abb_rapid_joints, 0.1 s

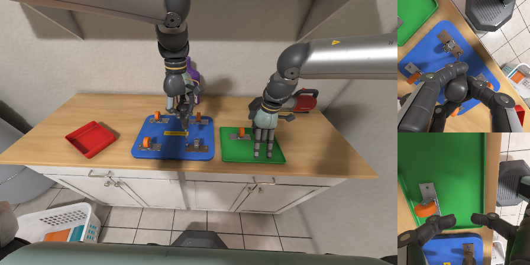R joints 129 38 -126 111 -70 25 -22, 506 -221 121, 0 1 -100, -100 1 0, 20, tips 0 -20 129, 23 100 132, 0 18 131, -23 101 131. L joints 140 15 -122 97 -68 49 123, 500 77 241, -6 0 -100, -71 70 4, 24, tips 0 10 144, 23 -3 147, 0 -31 146, -23 10 141. Torso joints 696. Base. Camera 135 2 542, 68 3 -74, 4 -100 0
T_ROB_R: MoveAbsJ [128.9,37.8,-125.6,110.5,-69.7,24.6,-21.6], vmax, fine, tool0;
T_ROB_R: g_MoveTo 19.9;
T_ROB_R: Set_thumb [0.0,-20.0,129.0];
T_ROB_R: Set_index [23.0,99.9,131.6];
T_ROB_R: Set_middle [0.0,17.6,130.7];
T_ROB_R: Set_ring [-23.0,100.6,131.0];
T_ROB_L: MoveAbsJ [140.0,14.7,-122.1,97.1,-68.2,48.7,122.5], vmax, fine, tool0;
T_ROB_L: g_MoveTo 23.8;
T_ROB_L: Set_thumb [0.0,10.2,144.5];
T_ROB_L: Set_index [23.0,-2.9,147.1];
T_ROB_L: Set_middle [0.0,-31.3,146.0];
T_ROB_L: Set_ring [-23.0,10.2,141.0];
Set_torso [696.0];
Set_base [0.0,0.0,0.0];

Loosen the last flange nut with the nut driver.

T_ROB_R: Set_thumb [0.0,-20.0,128.3];
T_ROB_R: Set_index [23.0,103.8,127.7];
T_ROB_R: Set_middle [0.0,17.9,130.8];
T_ROB_R: Set_ring [-23.0,103.3,128.4];
T_ROB_L: MoveAbsJ [142.4,12.3,-126.1,96.8,-64.7,50.3,96.1], vmax, fine, tool0;
T_ROB_L: g_MoveTo 8.8;
T_ROB_L: Set_thumb [0.0,-3.9,138.2];
T_ROB_L: Set_index [23.0,-2.4,147.0];
T_ROB_L: Set_middle [0.0,-7.1,138.4];
T_ROB_L: Set_ring [-23.0,10.6,140.9];
Set_base [-0.1,-0.1,0.0];
